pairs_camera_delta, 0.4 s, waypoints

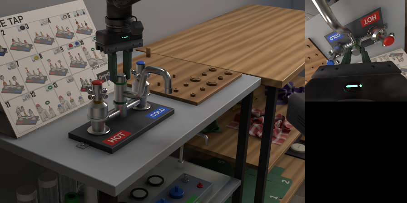R -83 -66 1173, -1 92 40, -80 23 -55, 29. Base. Camera 546, 1 -92 -40

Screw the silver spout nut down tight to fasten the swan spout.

position x=+0 y=+0 z=+0 rotation rx=-0.7 ry=+50.9 rz=+22.1 grip=-29 | base forward=+0 left=+0 turn_left=+0.0
